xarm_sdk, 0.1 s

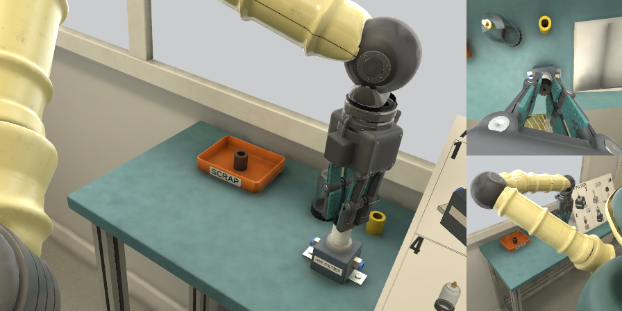R 330 -617 913, 0 0 -100, -87 -50 0, 19. Camera -217 -425 1353, 84 -4 -54, -1 -100 5
arm.set_servo_cartesian([330.4, -617.1, 913.2, -179.9, -0.1, -60.2])
arm.set_gripper_position(146)

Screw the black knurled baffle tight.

arm.set_servo_cartesian([329.8, -616.6, 911.9, -180.4, -0.1, -86.7])
arm.set_gripper_position(0)
